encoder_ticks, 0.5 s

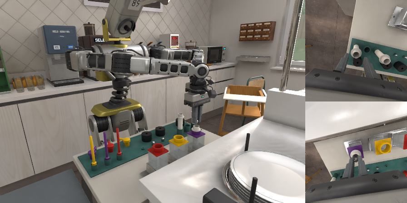R joints 90 -16 -100 45 -84 83 -121, 490 116 965, 0 0 -100, 2 -100 0, 13. L joints 76 79 -86 130 82 -84 52, 316 299 954, 0 0 -100, 2 -100 0, 44. Torso joints 458. Base. Camera 977 -457 1279, -78 56 -30, 59 81 -2
3068,1870,915,2561,1098,2994,673,13,2915,2950,1066,3531,2979,1091,2644,44,458,0,0,2048

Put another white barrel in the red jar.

3055,1866,908,2559,1091,2983,677,10,2878,2939,1045,3516,2937,1129,2647,44,458,0,0,2048
